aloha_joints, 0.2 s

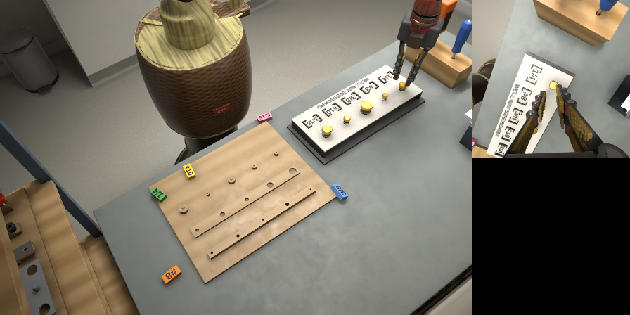R joints -46 27 28 77 0 48 101, 481 465 108, 0 0 -100, 83 56 0, 23. Torso joints 261. Base. Camera 1026 -256 891, -55 19 -81, 45 89 -9
[-0.799, 0.463, 0.496, 1.348, 0.005, 0.831, 1.771, 0.17, 0.261, 0.000, 0.000, 0.000]

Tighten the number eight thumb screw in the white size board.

[-0.793, 0.454, 0.500, 1.358, 0.002, 0.828, 1.295, 0.17, 0.261, 0.000, 0.000, 0.000]
